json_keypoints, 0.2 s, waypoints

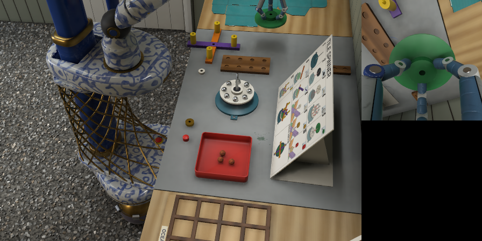R 524 372 156, 0 -1 -100, 61 79 0, 43, tips 0 -29 146, 26 15 146, -26 16 146. Base. Camera 983 -1106 1228, -36 58 -73, 89 46 -7
{"arm": {"points": [523.4, 372.8, 276.3, 504.3, 347.1, 156.4, 543.1, 397.2, 156.2], "thumb": [0.0, -28.7, 146.2], "index": [25.9, 15.3, 145.8], "middle": [-25.9, 15.7, 146.0]}, "base": [0.0, 0.0, 0.000]}

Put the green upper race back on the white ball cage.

{"arm": {"points": [524.2, 334.0, 310.3, 509.4, 313.8, 190.5, 539.2, 352.2, 190.2], "thumb": [0.0, -11.7, 139.4], "index": [4.8, 2.5, 135.9], "middle": [-4.2, 2.8, 135.3]}}
